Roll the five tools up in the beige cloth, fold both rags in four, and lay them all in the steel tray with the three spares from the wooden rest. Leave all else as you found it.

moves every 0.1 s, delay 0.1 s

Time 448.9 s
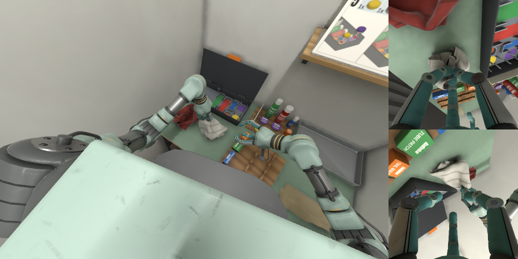C560 R561639328443557559430429501049t500467647i528516646m472516647e615617226 L524650357531595501535488593002t500507648i509495648m492494649e456620315 E522560

L504465495504499493500e497496505
L504464495504498493500e496495506
L504464495504498493500e497494507
L504465495504498494500
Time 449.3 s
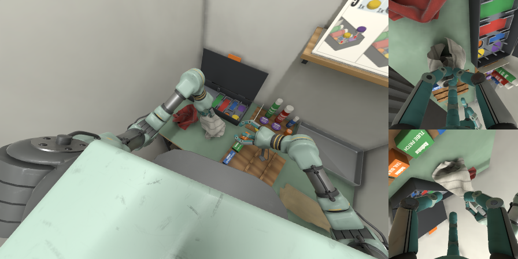C560 R561639328443557559430429501049t500467647i528516646m472516647e615617226 L526640356537593505532482593002t500507648i508495648m492494649e455619316 E522560

L504465495504498494500
L503466495504498494500
L503466495503499494500
L502466496503499494500e499492510
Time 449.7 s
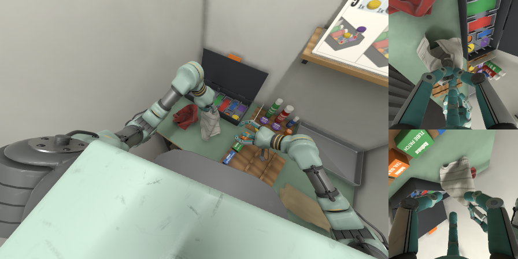C560 R561639328443557559430429501049t500467647i528516646m472516647e615617226 L528629355543590510528475593002t500507648i509495648m492494649e453616319 E522560

L502466496503499494500
L502467496504498494500
L502466496504498494500
L502467496504498494500
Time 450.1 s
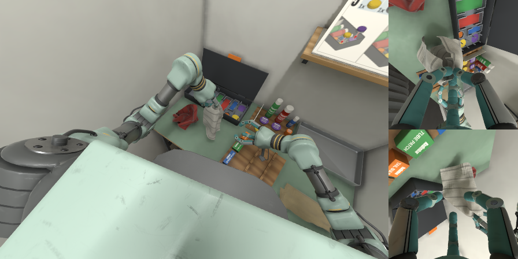C561 R555641327442557558430429500049t500467647i528516646m472516647e610619226 L522620353549586515524470592002t500507648i509495648m492494649e446615320 E522560

L502466496503499494500e501488511
L502467496503499494500
L503466496503499494500
L503466496504499494500
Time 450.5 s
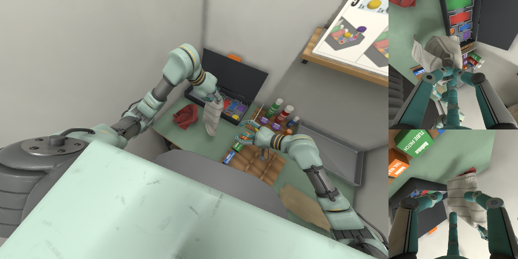C560 R561639328443557559430429501049t500467647i528516646m472516647e615617226 L530607353554582519521465591002t500507648i509495648m492494649e451609326 E522560

L503467496504499494500
L502468496504498495500e504488510
L501477497502499496500e504492507
hold
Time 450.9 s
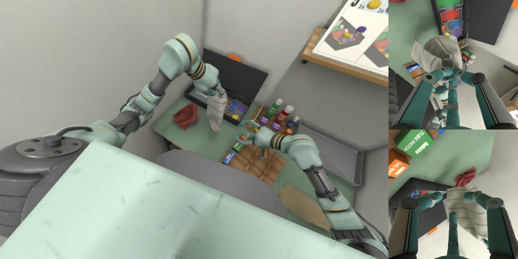C560 R561639328443557559430429501049t500467647i528516646m472516647e615617226 L531597353559578523518460590002t500507648i509495649m492494649e451604330 E522560

hold
L499497499
hold
hold
